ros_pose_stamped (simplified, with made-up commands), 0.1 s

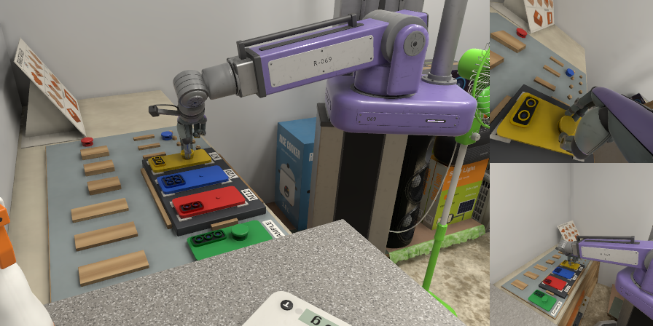R 127 -503 65, 0 0 -100, -97 -25 0, 29, tips 15 24 122, 24 69 123, 6 69 123, -8 29 64, -17 31 57. Base. Camera 1094 -257 526, -89 -8 -45, -9 100 0
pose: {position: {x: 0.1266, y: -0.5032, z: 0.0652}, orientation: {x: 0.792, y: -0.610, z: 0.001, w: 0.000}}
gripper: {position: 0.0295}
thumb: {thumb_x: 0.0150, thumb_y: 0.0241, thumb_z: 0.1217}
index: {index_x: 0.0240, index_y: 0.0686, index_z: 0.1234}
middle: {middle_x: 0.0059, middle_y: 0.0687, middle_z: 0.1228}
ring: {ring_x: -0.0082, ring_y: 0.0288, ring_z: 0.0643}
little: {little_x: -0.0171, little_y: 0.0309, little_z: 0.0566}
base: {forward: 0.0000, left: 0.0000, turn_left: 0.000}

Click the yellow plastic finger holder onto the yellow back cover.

pose: {position: {x: 0.1263, y: -0.5034, z: 0.0639}, orientation: {x: 0.792, y: -0.610, z: 0.001, w: 0.000}}
thumb: {thumb_x: 0.0150, thumb_y: 0.0229, thumb_z: 0.1218}
index: {index_x: 0.0240, index_y: 0.0694, index_z: 0.1234}
middle: {middle_x: 0.0059, middle_y: 0.0697, middle_z: 0.1227}
ring: {ring_x: -0.0091, ring_y: 0.0288, ring_z: 0.0643}
little: {little_x: -0.0181, little_y: 0.0309, little_z: 0.0566}
base: {forward: 0.0001, left: 0.0000, turn_left: 0.000}
